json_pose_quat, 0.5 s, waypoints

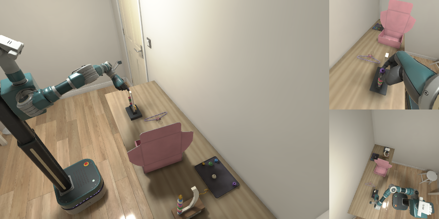R 656 -74 234, 47 -11 -87, -23 -97 0, 5, tips 16 33 124, 16 62 126, 7 45 63, -10 43 56, -22 42 51. Base. Camera 233 -1210 1000, 43 63 -65, 81 -59 -4
{"arm": {"position": [0.656, -0.074, 0.234], "rotation": [0.029, 0.961, -0.111, 0.250], "gripper": 0.005, "thumb": [0.016, 0.033, 0.124], "index": [0.016, 0.062, 0.126], "middle": [0.007, 0.045, 0.063], "ring": [-0.010, 0.043, 0.056], "little": [-0.022, 0.042, 0.051]}, "base": [0.000, 0.000, 0.000]}

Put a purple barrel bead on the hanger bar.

{"arm": {"position": [0.657, -0.073, 0.189], "gripper": 0.000, "thumb": [0.016, 0.044, 0.121], "index": [0.017, 0.050, 0.122], "little": [-0.021, 0.041, 0.051]}}
